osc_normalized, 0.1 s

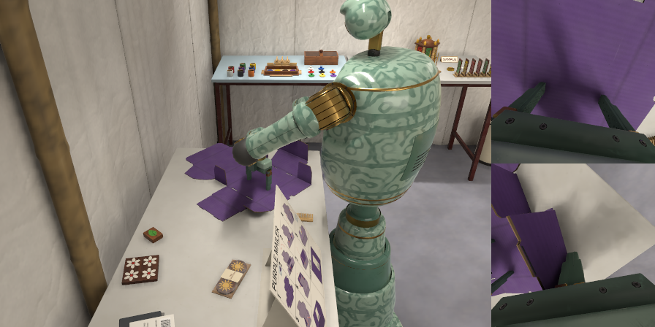R 418 -140 62, 1 19 -98, -5 -98 -19, 0. L 430 99 15, 0 0 -100, -100 6 0, 101. Base. Camera -538 1195 982, 59 -62 -51, -74 -68 -3

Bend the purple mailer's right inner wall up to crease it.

[0.001, 0.061, 0.041, 0.033, -0.004, 0.006, 1.00, 0.000, 0.000, 0.000, 0.000, 0.000, 0.000, -0.84, 0.000, 0.000, 0.000]
